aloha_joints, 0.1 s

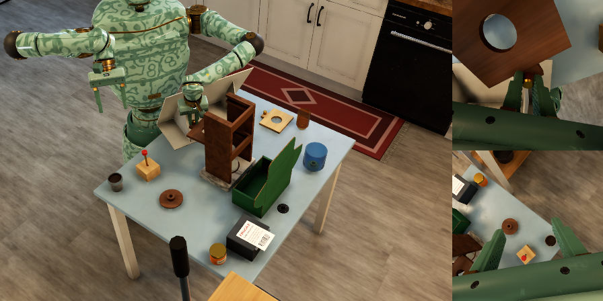R joints 141 47 -104 112 -121 102 -140, 529 -220 451, 53 -7 -84, -14 -99 0, 67. L joints 106 27 -104 108 129 -96 99, 420 87 192, -15 2 -99, -16 -99 0, 15. Torso joints 270. Base. Camera 1701 -325 1402, -64 28 -72, 39 92 1
[1.852, 0.463, -1.814, 1.885, 2.246, -1.680, 1.733, 0.14, 2.463, 0.813, -1.812, 1.957, -2.113, 1.780, -2.440, 0.61, 0.270, 0.000, 0.000, 0.000]

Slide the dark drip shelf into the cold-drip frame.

[1.845, 0.486, -1.808, 1.885, 2.240, -1.699, 1.670, 0.00, 2.463, 0.813, -1.812, 1.957, -2.113, 1.779, -2.441, 0.61, 0.270, 0.000, 0.000, 0.000]
